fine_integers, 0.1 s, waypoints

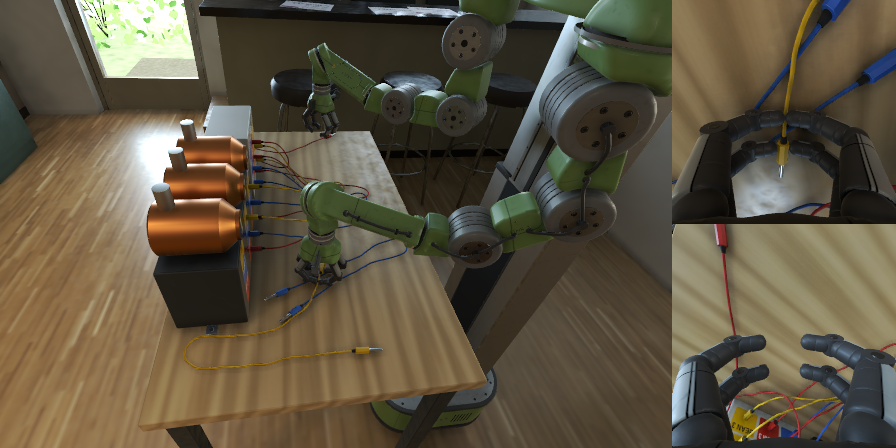R 392 -521 98, -1 0 -100, -65 76 1, 34, tips 18 -25 131, 18 25 130, -18 25 130, -18 -25 131. L 446 66 -2, -1 -3 -100, 96 -27 0, 0, tips 19 9 131, 18 -7 131, -18 -14 129, -18 14 131. Base. Camera 519 621 672, -14 -74 -66, -99 13 6
39207,-52147,9845,10853,-29389,-35,3362,1849,-2498,13094,1842,2464,13035,-1842,2487,13049,-1842,-2481,13068,44595,6638,-180,24922,18807,-348,0,1878,860,13097,1842,-709,13094,-1842,-1444,12908,-1842,1389,13066,0,0,0

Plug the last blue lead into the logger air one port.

39259,-52042,9794,10784,-29434,-31,3338,1848,-2490,13096,1842,2481,13032,-1842,2543,13041,-1842,-2540,13062,44472,6827,-544,24901,18781,-417,69,1880,-370,12274,1842,1123,11770,-1842,236,11977,-1842,-496,11876,-12,5,1
